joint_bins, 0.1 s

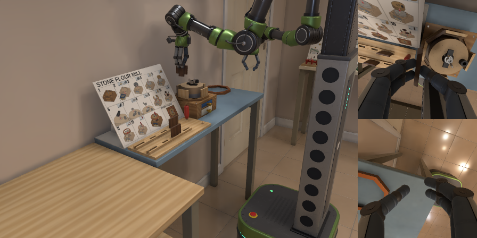R joints 29 -8 102 32 -70 124, 436 -356 962, 0 0 -100, -93 -38 0, 26, tips 0 -22 146, 12 20 147, -12 21 147. L joints 11 12 102 36 -112 99, 523 263 1089, 0 11 -99, 11 -99 -11, 3, tips 0 11 145, 12 -9 147, -12 -10 147. Torso joints 834. Base. Camera -340 1395 1387, 57 -73 -38, -79 -61 -3

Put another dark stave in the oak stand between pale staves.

128 128 128 128 128 128 52 128 128 128 128 128 128 128 128 128 116 130 121 116 149 153 0 128 128 128 128 128 128 128 128 128 128 128 128 128
